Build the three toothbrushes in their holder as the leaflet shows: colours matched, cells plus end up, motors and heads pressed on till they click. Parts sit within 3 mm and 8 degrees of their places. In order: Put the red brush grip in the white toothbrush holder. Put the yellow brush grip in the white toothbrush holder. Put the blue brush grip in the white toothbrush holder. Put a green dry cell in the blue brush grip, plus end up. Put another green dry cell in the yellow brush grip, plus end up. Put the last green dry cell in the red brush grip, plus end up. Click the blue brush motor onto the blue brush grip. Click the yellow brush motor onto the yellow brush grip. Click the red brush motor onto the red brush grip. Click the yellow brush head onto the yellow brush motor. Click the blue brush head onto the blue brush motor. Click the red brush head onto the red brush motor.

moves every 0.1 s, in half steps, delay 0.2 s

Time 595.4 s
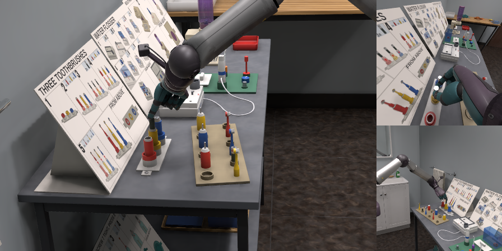C524 R469649615450586509522502598003t516533624i516557626m507545562r490543556l478542551e565558597

R502514501502500501500
R502514501
R502514501
R502512501
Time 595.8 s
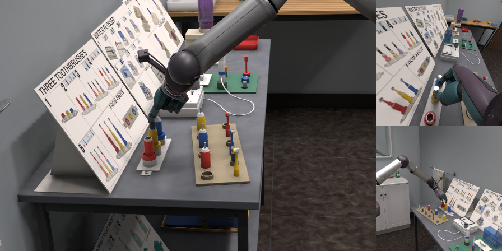C524 R470651615450586511522500598003t516533624i516557626m507545562r490543556l478542551e564560596

R502512501
R502512501
R502514501
R501514502
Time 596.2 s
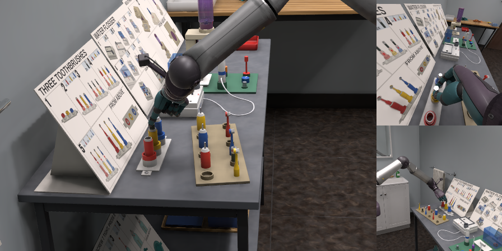C524 R470654615450586511522500598003t516533624i516557626m507545562r490543556l478542551e563561596

R501514502
R502512501
R502508501
hold
